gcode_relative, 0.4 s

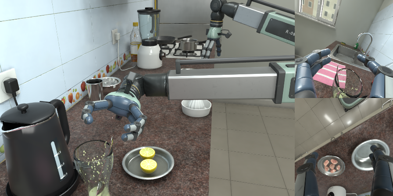R 506 -401 1075, 4 -2 -100, 45 89 0, 126, tips 0 -75 146, 12 74 147, -12 74 147. L 699 462 1131, -8 100 1, 96 8 29, 64, tips 0 41 141, 12 -40 141, -12 -39 141. Camera 507 864 1382, 24 -89 -40, -97 -25 -2

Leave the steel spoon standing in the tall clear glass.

T2 G91 G1 X-17.5 Y-69.9 Z22.8 A0.0 B0.0 C0.0 S65.3
T2 M100 (thumb) 0.0 0.3 -1.0
